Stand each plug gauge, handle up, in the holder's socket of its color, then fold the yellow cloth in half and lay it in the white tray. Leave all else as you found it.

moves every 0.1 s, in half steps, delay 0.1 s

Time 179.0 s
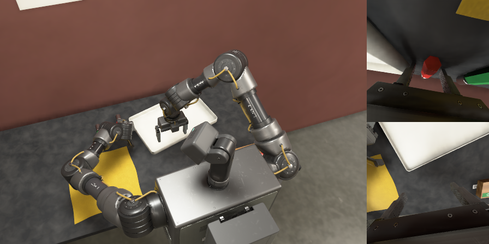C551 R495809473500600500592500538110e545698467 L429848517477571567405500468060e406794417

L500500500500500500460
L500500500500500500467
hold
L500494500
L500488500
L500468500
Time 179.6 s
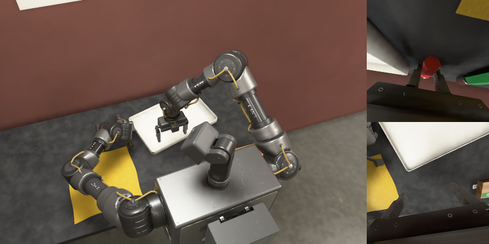C551 R495809473500600500592500538110e545698467 L429848517477571567405500468030e406794417

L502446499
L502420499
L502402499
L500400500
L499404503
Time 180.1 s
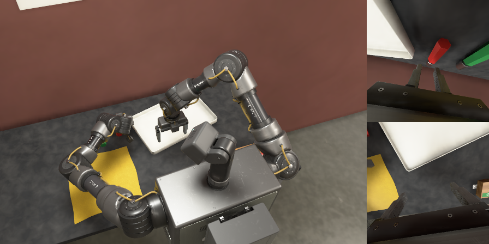C551 R495809473500600500592500538110e545698467 L429833517477570567405500468027e405788420

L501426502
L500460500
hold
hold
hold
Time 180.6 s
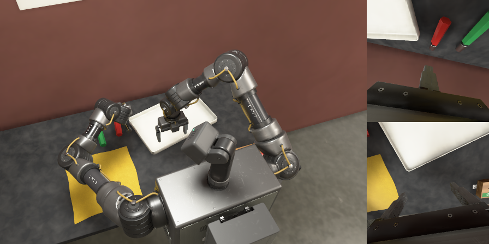C551 R495809473500600500592500538110e545698467 L429818517477571567405500468000e405780424

L499508498492502497540
L495520496484506495540e502480508
L491542496476508492540e503478510
L486562496473508492540e508488511
L486574496478506493540
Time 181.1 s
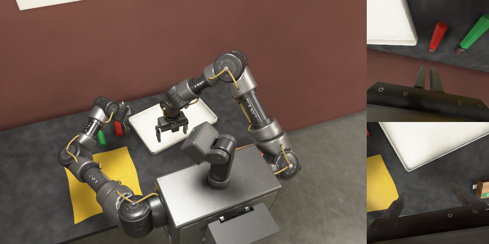C551 R495809473500600500592500538110e545698467 L428823516481577560404500471019e406777425

L487574498489504497527
L492560497
L496540497
L499518498500500500500
L500506500
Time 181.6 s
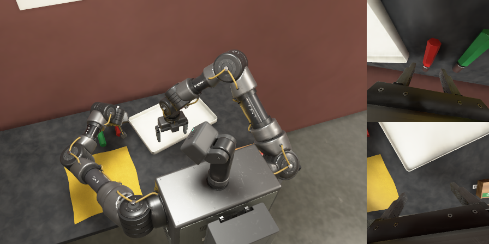C551 R495809473500600500592500538110e545698467 L425839516486584553403500474061e407782424

hold
hold
hold
L500510500
L502522499
L502536499
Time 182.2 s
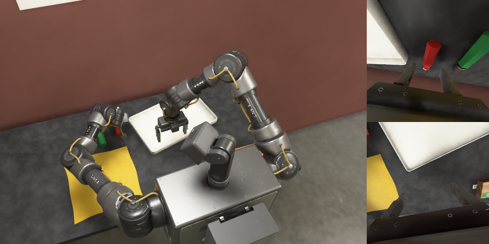C551 R495809473500600500592500538110e545698467 L425840516486584553403500474061e407783424

L500542500
L500536500
L500520500
L502508499
hold
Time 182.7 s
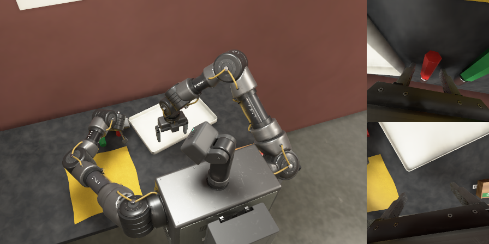C551 R495809473500600500592500538110e545698467 L425848516486584552403500474061e408787423

L500500500
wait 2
L500500500500500500460
L500500500500500500460
L500500500500500500460
L502498499500500500460
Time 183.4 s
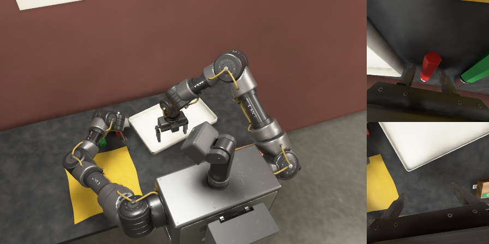C551 R495809473500600500592500538110e545698467 L425849516486584553403500474047e408787423

L502498499500500500468
hold
L500494500
L500486500
L500468500
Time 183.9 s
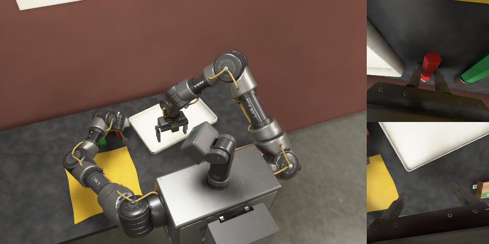C551 R495809473500600500592500538110e545698467 L425848516486584552403500474030e408787423

L500446500
L502422499
L502404499
L502396499
L502400499e495420516
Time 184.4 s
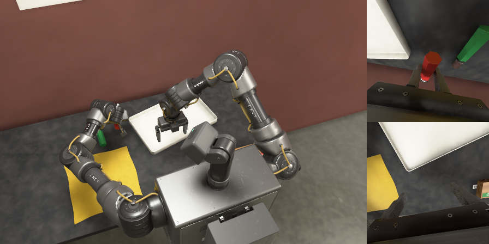C551 R495809473500600500592500538110e545698467 L425831516486584553403500474030e407780425

L500418500e492416511
L500440500e491430505
L502466499e500458504
Le498480501
L500494500
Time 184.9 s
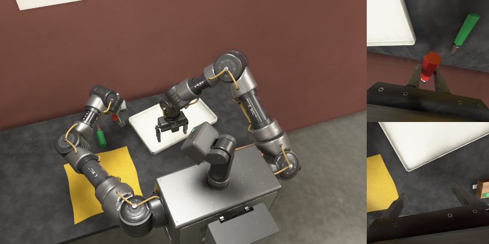C551 R495809473500600500592500538110e545698467 L426816516486584552404500474030e405763427

hold
hold
hold
B498500495
B496500485
B493500473
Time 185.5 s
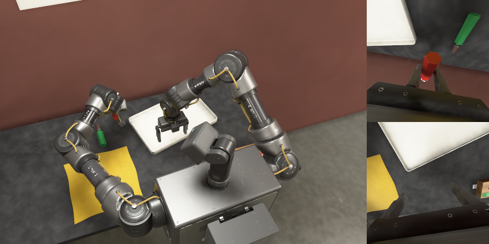C551 R496809473500600500593500537110e546698467 L427816516486584553403500475030e406762428

L507496501 B490500462
B486501453
R504498500 B483501444
L503496498 B481501437
R503498498 L502496499 B480501430
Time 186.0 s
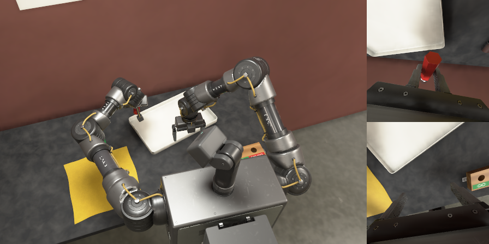C551 R516809472500600500598500522110e562698459 L455816526495584554400500491030e418762440

B479502425
L503498500 B477502420
B476502418
B476502418
B477502418
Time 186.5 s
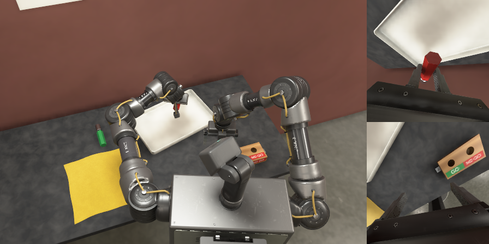C551 R550809463500600500600500494110e589698438 L506816532510584553402500519030e446762459

R499500497 B477502420
B478502424
B479502429
B481501436
B484501444
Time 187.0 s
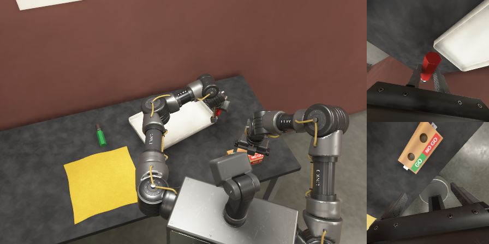C551 R579809444500600500594500466110e610698409 L556816522525584548411500545030e479762470

L496498501 B486501452
R497500503 B489501461
L498500501 B492501472
L496498501 B495501482
R498500502
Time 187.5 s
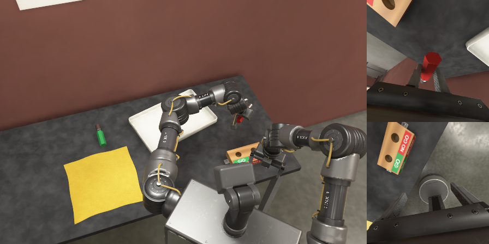C551 R591809432500600500588500453110e618698390 L580816512531584544418500558030e498762472

L496498501
hold
hold
hold
hold
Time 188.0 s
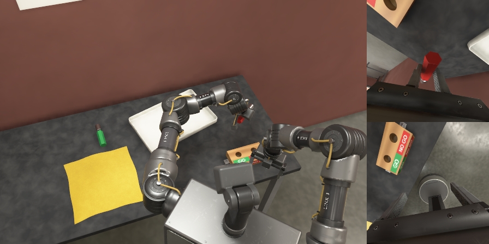C551 R591809431500600500588500452110e618698388 L580816512532584544419500558030e499762472

hold
hold
L502498492495496495500e496494501
L505498485488488487500e487486504
L509496473476478477500e483484503
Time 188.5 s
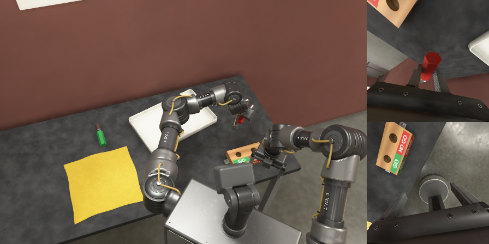C551 R591809431500600500588500452110e618698388 L581816511533584543418503557030e499762472

L513496464466472469500e479496502
L515498456456466465500
L517498455450462463500
L515498456448460465500
L515498456446462467500
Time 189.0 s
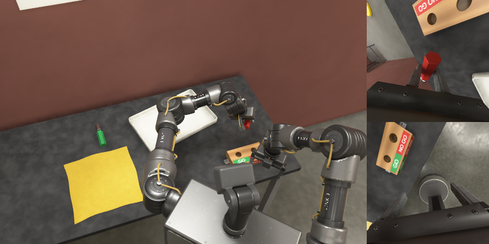C551 R591809431500600500588500452110e618698388 L585816502547585525412542524030e494763472

L515498458443464470500
L514498460442464474500
L513500464439462478500
L513500464436464481500
L513500466436468485500
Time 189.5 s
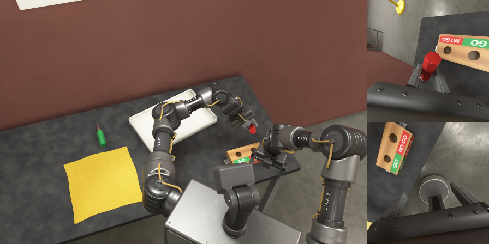C551 R591809431500600500588500452110e618698388 L588816492562578502426560469030e489773471

L513500468435468487500
L510502469435470491500
L508502471434472493500
L507502473431474496500e499518494
L507504475433476499500e503514496
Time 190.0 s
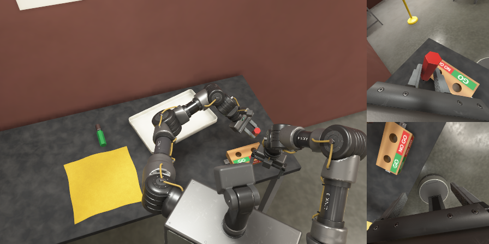C551 R591809431500600500588500452110e618698388 L591817484572566478445534423030e490782469

L507508477445482501500
L507514477457486501500
L506516481473492501500
L505514487
L502508492498500500500
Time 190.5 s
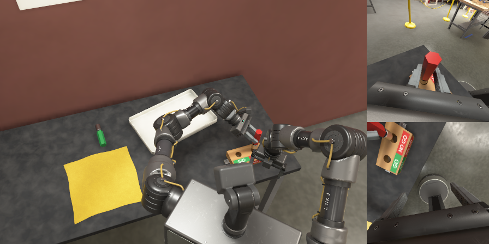C551 R591809431500600500588500452110e618698388 L593820479576554464456500410030e491787468

hold
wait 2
L500502500
L500506500
L500510500
L500510500
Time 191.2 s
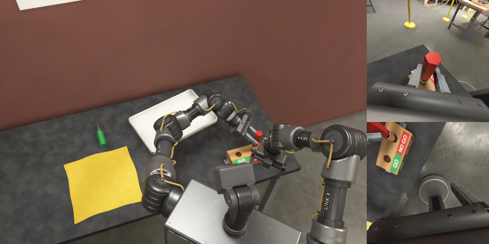C551 R591809431500600500588500452110e618698388 L593822478576554463456500410030e491788467

L500510498
L500510498
L500512500
L500512500
L500510500
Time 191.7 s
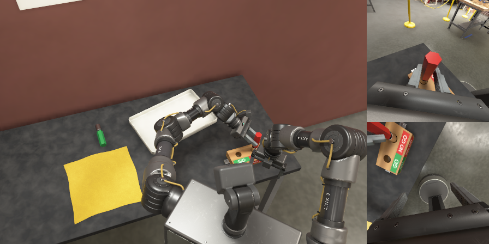C551 R591809431500600500588500452110e618698388 L593825478576554463456500410030e492790467

L500510498
L500510500
L498510500
L500510500
L500510498
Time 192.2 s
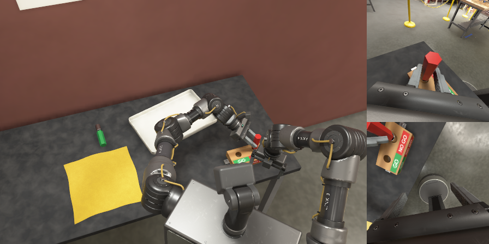C551 R591809431500600500588500452110e618698388 L593828478576554463456500410030e492791466

L500510498
L498512500
L498512500
L500510500
L500510500
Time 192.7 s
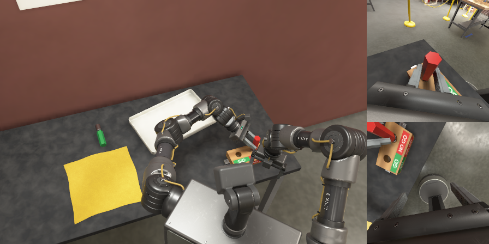C551 R591809431500600500588500452110e618698388 L593831478576554463456500410030e492792466

hold
L500498500 B500500500
hold
hold
hold
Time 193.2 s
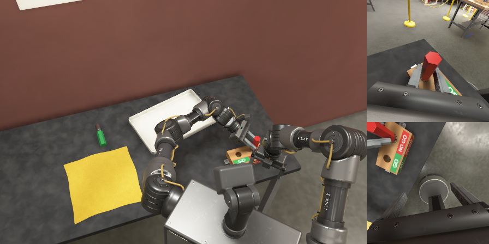C551 R591809431500600500588500452110e618698388 L593831478576554463456500410030e492792466

hold
hold
L500500500500500500530
hold
hold
hold
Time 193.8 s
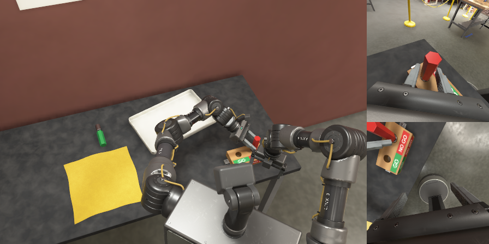C551 R591809431500600500588500452110e618698388 L593831478576554463456500410047e492792466

hold
hold
L498498500
L489490504
L476478509
L454464517502500500500
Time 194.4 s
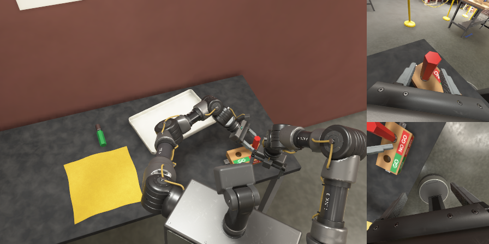C551 R591809431500600500588500452110e618698388 L592831479575554463456500410060e491792466

L430458523507500504500
L403464523517502507500e414462511
L385478522524502511500e395458505
L370492517529504516500
L364502515533506519500
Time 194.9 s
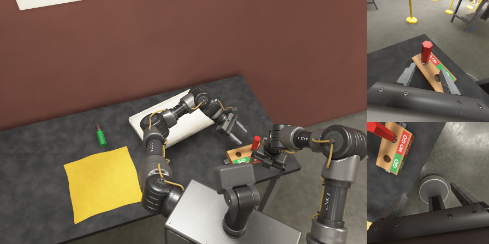C551 R591809431500600500588500452110e618698388 L573823484573561469456507411060e474785468

L363506513535506519500e389450484
L363508513534506521500e393450476
L359506512534508521500e396446471
L361506513534510523500e407446467
L360506515532510525500
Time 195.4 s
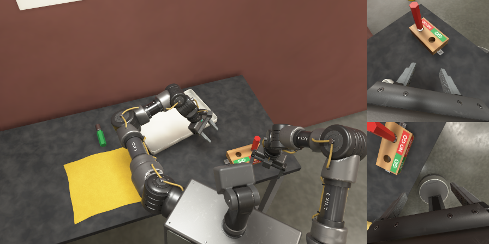C551 R591809431500600500588500452110e618698388 L539824487559579487449525418060e447774462

L360504515532510525500
L360504515529510526500
L360504515529510526500
L363504513529510526500
L361504513529510528500
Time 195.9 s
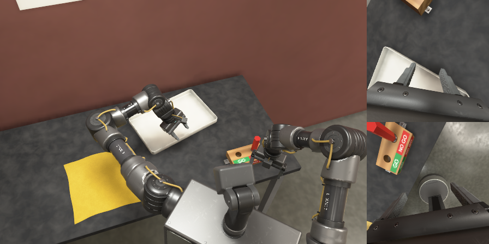C551 R591809431500600500588500452110e618698388 L503825490541591506436533431060e426765451

L358502514527512530500
L358502514524512531500
L358502514524512531500
L361500513524510531500
L358500514524510531500
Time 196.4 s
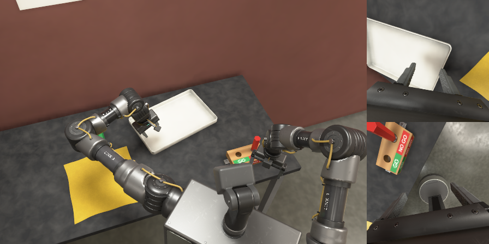C551 R591809431500600500588500452110e618698388 L468826493518595525421529446060e411759436

L361502513522510531500
L361504513520510531500
L361510513518510532500
L365520513518508532500
L373532511518508532500e480486457
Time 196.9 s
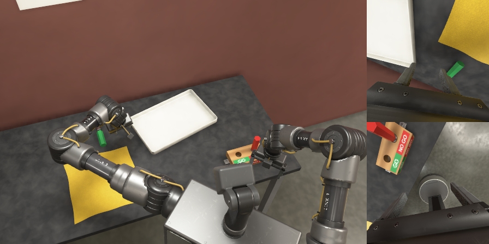C551 R591809431500600500588500452110e618698388 L432827496496591541411515458060e401752419

L392544509515506527500
L417550506510506520500
L446546503
L475532503
L494516501
